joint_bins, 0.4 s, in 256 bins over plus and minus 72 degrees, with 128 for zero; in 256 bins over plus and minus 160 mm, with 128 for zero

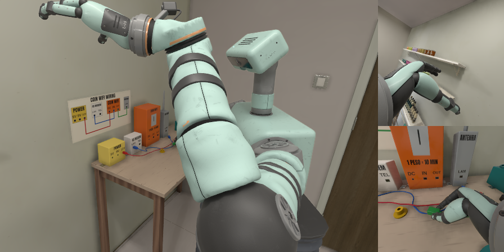R joints -20 49 34 66 113 -44 11, 290 -707 35, 59 37 -71, 53 -85 0, 4, tips 13 27 105, 13 49 107, 6 38 53. L joints 83 81 -21 124 72 -89 150, 472 212 665, 77 -61 -19, -63 -68 -39, 81, tips 13 10 103, 18 -89 104, 3 -89 105. Torso joints 278. Base. Camera 283 644 641, -5 -94 -33, -100 3 7

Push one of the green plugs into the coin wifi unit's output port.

114 137 117 154 55 157 220 0 129 132 126 129 123 126 128 128 128 128 128 128 128 128 128 128 255 128 128 128 128 128 128 128 128 128 128 128 128 128
